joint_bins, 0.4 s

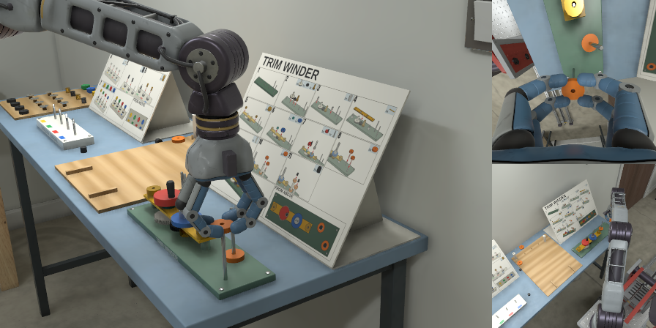R joints 143 47 60 0 73 -43, -252 -429 915, 0 1 -100, -17 -99 -1, 12, tips 18 -16 131, 18 12 131, -18 12 131, -18 -14 131. Torso joints 300. Base. Camera -1006 -37 1335, 81 -47 -35, -51 -86 -4

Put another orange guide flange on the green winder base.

128 130 133 128 121 128 0 128 128 128 128 128 128 128 128 128 128 128 128 128 128 128 128
